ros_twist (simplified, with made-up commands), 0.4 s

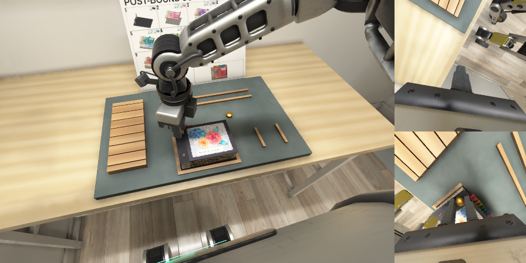R 396 -48 862, 0 0 -100, 87 -50 0, 21. L 280 270 1000, 0 0 -100, -98 -21 0, 0. Base. Head -15 54. Camera 110 -19 1246, 56 -15 -81, -26 -96 0

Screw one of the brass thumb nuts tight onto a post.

right_twist: {linear: {x: 0.000, y: -0.002, z: 0.000}, angular: {x: 0.00, y: 0.01, z: -2.22}}
right_gripper: {position: 0.000}
left_twist: {linear: {x: 0.000, y: 0.000, z: 0.000}, angular: {x: 0.00, y: 0.00, z: 0.00}}
left_gripper: {position: 0.000}
cmd_vel: {linear: {x: 0.000, y: 0.000}, angular: {z: 0.000}}
head: {pan: 0.00, tilt: 0.00}
